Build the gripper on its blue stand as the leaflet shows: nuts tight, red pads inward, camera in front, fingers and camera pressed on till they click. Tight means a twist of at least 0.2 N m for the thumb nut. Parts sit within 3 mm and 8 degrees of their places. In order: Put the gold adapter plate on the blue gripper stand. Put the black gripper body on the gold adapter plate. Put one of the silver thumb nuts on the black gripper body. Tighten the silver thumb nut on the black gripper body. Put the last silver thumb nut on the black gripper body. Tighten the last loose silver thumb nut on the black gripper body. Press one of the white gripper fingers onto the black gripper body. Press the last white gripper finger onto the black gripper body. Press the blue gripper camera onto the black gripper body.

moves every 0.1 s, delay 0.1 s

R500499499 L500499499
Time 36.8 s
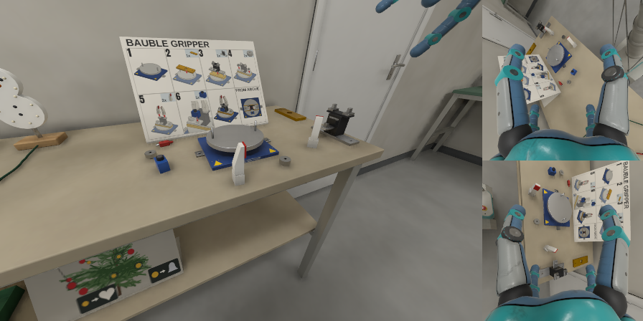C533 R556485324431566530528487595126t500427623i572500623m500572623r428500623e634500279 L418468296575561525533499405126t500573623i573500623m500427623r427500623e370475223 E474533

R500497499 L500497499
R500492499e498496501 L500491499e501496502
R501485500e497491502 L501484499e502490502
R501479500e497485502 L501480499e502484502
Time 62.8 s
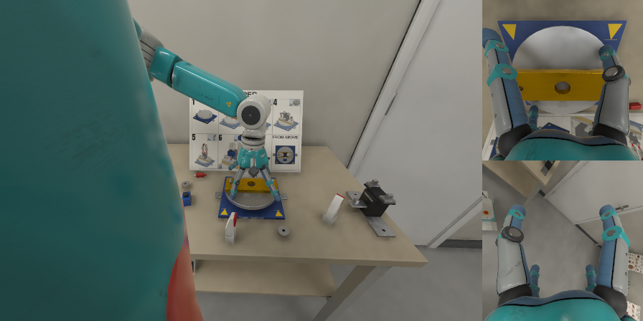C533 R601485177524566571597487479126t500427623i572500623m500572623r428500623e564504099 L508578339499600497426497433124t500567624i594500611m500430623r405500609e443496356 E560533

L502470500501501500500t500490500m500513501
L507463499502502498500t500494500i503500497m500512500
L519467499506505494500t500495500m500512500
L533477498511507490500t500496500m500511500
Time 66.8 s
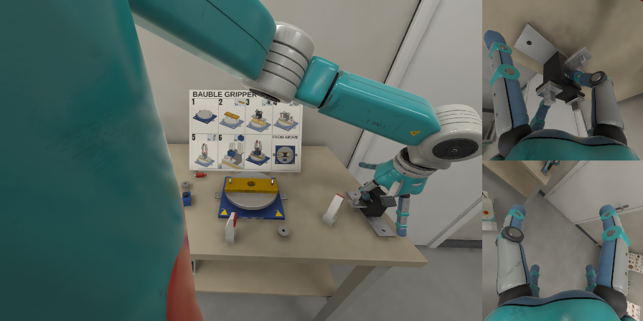C533 R601485177524566571597487479126t500427623i572500623m500572623r428500623e564504099 L588576323513594530401512506036t500523623i593500612m500474623r406500610e515503324 E560533

Lt500467477i497500502m500543467r505500504
Lt500468478i494500505r505500504
Lt500469479i495500504r505500504
Li497500502r504500503
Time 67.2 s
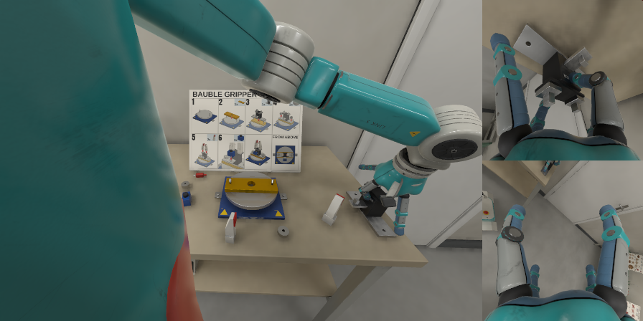C533 R601485177524566571597487479126t500427623i572500623m500572623r428500623e564504099 L588577323513594530401511506033t500521622i588500616m500475623r411500615e515503324 E560533

Lr503500502
hold
L499497499i497500502r502500501
hold
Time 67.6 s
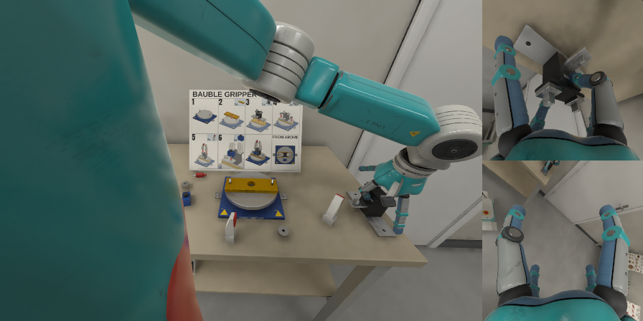C533 R601485177524566571597487479126t500427623i572500623m500572623r428500623e564504099 L588576323513594530401512506033t500521622i585500617m500475623r415500617e515503324 E560533

Lt500470480r503500502
Lr504500502
hold
hold
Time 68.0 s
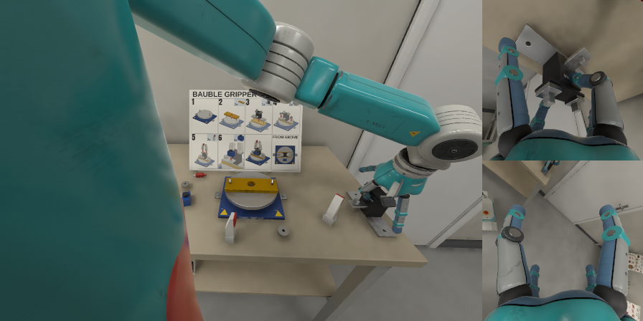C533 R601485177524566571597487479126t500427623i572500623m500572623r428500623e564504099 L588576323513594530401512506033t500521622i583500619m500475623r419500620e514503324 E560533

L499487499m500543467r503500501
L499477500499500499500
L495466503497496497500r504500502
L488460507494491494500
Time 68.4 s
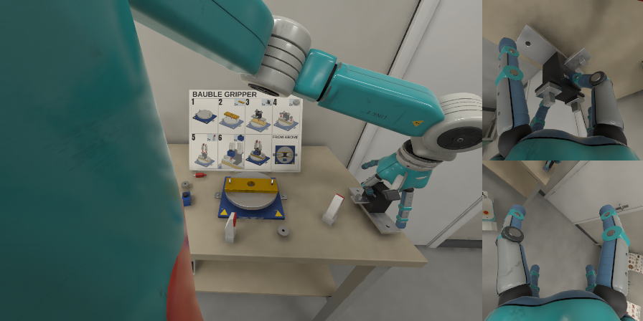C533 R601485177524566571597487479126t500427623i572500623m500572623r428500623e564504099 L587569323514595529401513504033t500521622i583500619m500475623r422500621e513499329 E560533

L477460514489487489500e463493540
L466465520486483484500
L456471523487478483500
L451475521488475485500
